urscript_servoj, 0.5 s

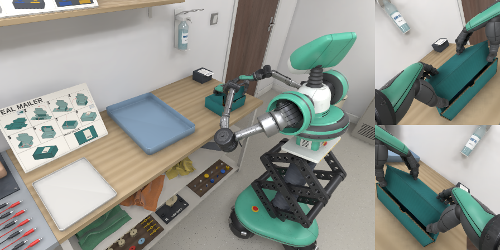R joints 55 44 -41 123 42 -69 42, 543 -72 893, 17 25 -95, 92 30 24, 77, tips 15 2 125, 21 95 126, 4 93 125, -13 92 122, -27 92 108. L joints 53 45 -39 123 43 -69 41, 541 80 894, 16 -25 -95, -93 30 -23, 78, tips 16 -2 126, 21 -94 127, 4 -97 126, -12 -94 121, -28 -94 107. Torso joints 166. Base. Camera -244 1136 1643, 57 -55 -61, -66 -75 5
servoj([0.9584, 0.7726, -0.7218, 2.1419, 0.7270, -1.2004, 0.7353]) # right
rq_move(50) # right
set_thumb([0.015, 0.002, 0.125]) # right
set_index([0.021, 0.095, 0.126]) # right
set_middle([0.004, 0.093, 0.125]) # right
set_ring([-0.013, 0.092, 0.122]) # right
set_little([-0.027, 0.092, 0.108]) # right
servoj([0.9304, 0.7834, -0.6818, 2.1538, 0.7463, -1.2107, 0.7170]) # left
rq_move(47) # left
set_thumb([0.016, -0.002, 0.126]) # left
set_index([0.021, -0.094, 0.127]) # left
set_middle([0.004, -0.097, 0.126]) # left
set_ring([-0.012, -0.094, 0.121]) # left
set_little([-0.028, -0.094, 0.107]) # left
set_torso([0.166])
set_base([0.000, 0.000, 0.0000])

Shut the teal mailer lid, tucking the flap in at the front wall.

servoj([0.9435, 0.7767, -0.7233, 2.1469, 0.7104, -1.1831, 0.7410]) # right
rq_move(91) # right
set_thumb([0.015, 0.007, 0.125]) # right
set_index([0.021, 0.093, 0.126]) # right
set_middle([0.004, 0.089, 0.125]) # right
set_ring([-0.013, 0.090, 0.122]) # right
set_little([-0.027, 0.091, 0.109]) # right
servoj([0.9169, 0.7881, -0.6815, 2.1583, 0.7357, -1.1927, 0.7178]) # left
rq_move(54) # left
set_thumb([0.015, -0.004, 0.126]) # left
set_index([0.021, -0.093, 0.127]) # left
set_middle([0.004, -0.096, 0.126]) # left
set_ring([-0.012, -0.093, 0.121]) # left
set_little([-0.028, -0.093, 0.107]) # left
